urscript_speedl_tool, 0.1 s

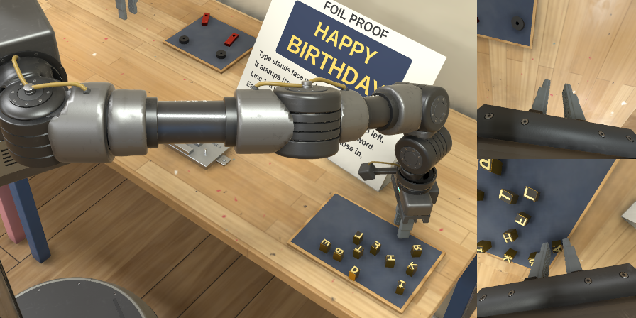R 317 1019 836, 0 100 0, -3 0 100, 23. L -262 936 1431, 0 100 0, -63 0 -77, 23. Base. Camera 1055, 0 71 70, 100 -1 0

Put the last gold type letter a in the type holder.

speedl(in_tool([0.002, -0.002, 0.007, 0.00, 0.00, 0.00]), a=5) # right
rq_move(202) # right
speedl(in_tool([0.000, 0.000, 0.000, 0.00, 0.00, 0.00]), a=5) # left
rq_move(202) # left
set_base([0.000, 0.000, 0.00])
